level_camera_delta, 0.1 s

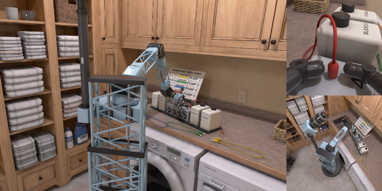R 431 574 1753, 73 31 -61, -63 -2 -77, 28, tips 0 -27 158, 30 118 163, 0 25 160, -30 117 163. Base. Camera 1669, 1 27 96, 100 -2 0

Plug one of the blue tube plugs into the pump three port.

R493493506500500500498t500501500i500506495m500499500r500506495 B500500500
